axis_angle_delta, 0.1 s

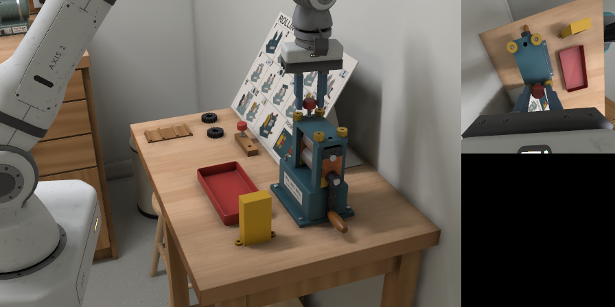R 602 238 1074, 0 0 -100, -100 -8 0, 32. Base. Camera 396 -794 1551, 4 87 -49, 100 -6 -3

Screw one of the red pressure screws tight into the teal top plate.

position: 0.0 0.0 0.0; rotation: 0.00 0.00 1.00 32.0
base: 0.0 0.0 0.0
